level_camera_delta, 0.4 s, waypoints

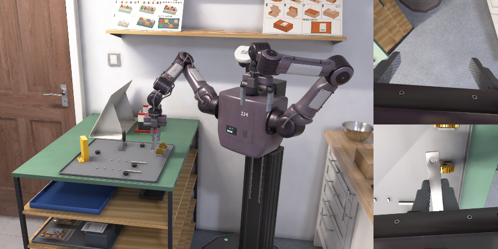R -146 678 1743, 1 100 0, 100 -1 -5, 17. L 275 395 1392, 0 100 0, 72 0 -70, 110. Base. Camera 779, 1 33 95, 100 -2 0

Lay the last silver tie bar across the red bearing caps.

R454470637500500500483 L500500500500500500500 B500500500
